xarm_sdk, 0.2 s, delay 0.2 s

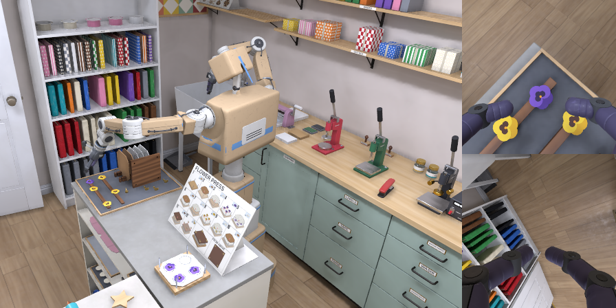R 418 -205 1192, 42 -8 -90, -68 63 -37, 12, tips 0 -14 146, 0 14 146. L 441 626 955, 39 26 -88, 56 -83 0, 49, tips 0 33 131, 0 -32 132. Base. Camera -1232 1483 2031, 57 -67 -48, -74 -67 5
right.set_servo_cartesian([418.4, -204.8, 1192.2, -157.8, 12.3, -127.8])
right.set_gripper_position(80)
right.move_thumb(0.0, -14.3, 145.8)
right.move_index(0.0, 14.1, 146.4)
left.set_servo_cartesian([441.3, 626.2, 954.9, 180.0, -27.9, 33.9])
left.set_gripper_position(331)
left.move_thumb(0.0, 33.3, 131.0)
left.move_index(0.0, -32.5, 131.5)
base.move(0.0, 0.0, 0.0)

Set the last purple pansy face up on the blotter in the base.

right.set_servo_cartesian([418.6, -204.8, 1192.2, -157.8, 12.3, -127.8])
right.move_thumb(0.0, -13.8, 145.8)
right.move_index(0.0, 14.5, 146.4)
left.set_servo_cartesian([446.8, 629.0, 906.4, 179.9, -28.0, 33.9])
left.move_thumb(0.0, 33.1, 131.3)
left.move_index(0.0, -32.7, 131.7)
